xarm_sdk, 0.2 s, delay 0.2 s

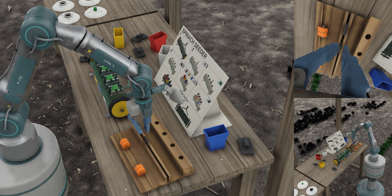R 417 -315 94, 1 1 -100, 95 -30 1, 14. Base. Camera -284 -1196 1196, 48 59 -64, 75 -66 -5
arm.set_servo_cartesian([417.3, -314.8, 93.9, 179.6, -0.8, 72.5])
arm.set_gripper_position(132)
base.move(0.0, 0.0, 0.0)

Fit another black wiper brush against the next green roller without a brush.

arm.set_servo_cartesian([411.9, -332.5, 80.5, 179.9, -0.1, 72.9])
base.move(0.1, 0.2, 0.0)
